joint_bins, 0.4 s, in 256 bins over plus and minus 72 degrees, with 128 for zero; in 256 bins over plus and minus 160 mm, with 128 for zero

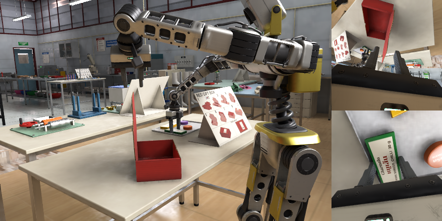R joints 83 75 -124 75 -79 51 -137, 367 -537 24, 0 0 -100, -72 -69 0, 56. L joints 96 34 -77 49 -63 95 -70, 579 202 371, 0 -57 -82, 100 -1 0, 37. Torso joints 480. Base. Camera 551 1050 432, -8 -98 -18, -100 9 -3

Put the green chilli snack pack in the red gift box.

145 141 136 143 116 150 133 113 128 128 128 128 128 128 128 86 128 128 128 128
